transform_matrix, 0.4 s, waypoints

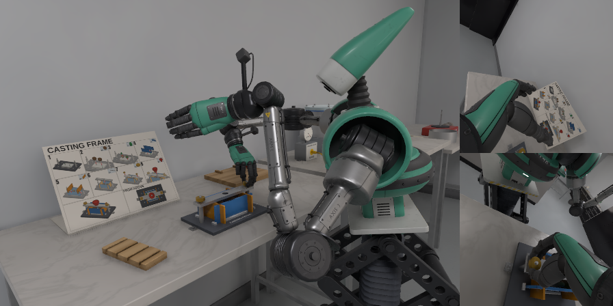R 409 -84 97, 0 0 -100, -69 72 0, 20, tips 12 26 123, 25 59 125, 5 63 125, -10 40 58, -21 40 53. L 465 253 373, 68 -70 -23, -69 -71 14, 96, tips 15 12 123, 21 -106 124, 4 -106 125, -13 -107 122, -28 -104 102. Base. Camera 127 1030 455, 29 -93 -21, -96 -29 -4
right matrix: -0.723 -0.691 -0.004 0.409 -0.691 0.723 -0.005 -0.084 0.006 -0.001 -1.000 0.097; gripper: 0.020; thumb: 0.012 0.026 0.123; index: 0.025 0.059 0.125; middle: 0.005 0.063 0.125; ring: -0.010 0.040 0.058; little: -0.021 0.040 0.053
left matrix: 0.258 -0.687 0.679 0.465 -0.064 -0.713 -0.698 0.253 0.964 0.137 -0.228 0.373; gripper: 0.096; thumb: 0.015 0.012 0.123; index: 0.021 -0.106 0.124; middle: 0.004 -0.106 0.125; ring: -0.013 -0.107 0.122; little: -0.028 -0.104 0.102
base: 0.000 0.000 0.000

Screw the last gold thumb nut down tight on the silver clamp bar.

right matrix: -0.930 -0.367 -0.003 0.410 -0.367 0.930 0.003 -0.083 0.002 0.004 -1.000 0.095; gripper: 0.004; thumb: 0.019 0.054 0.114; index: 0.021 0.045 0.119; middle: 0.005 0.047 0.118; ring: -0.010 0.041 0.057; little: -0.021 0.040 0.052
left matrix: 0.258 -0.687 0.679 0.465 -0.064 -0.714 -0.698 0.253 0.964 0.136 -0.228 0.373
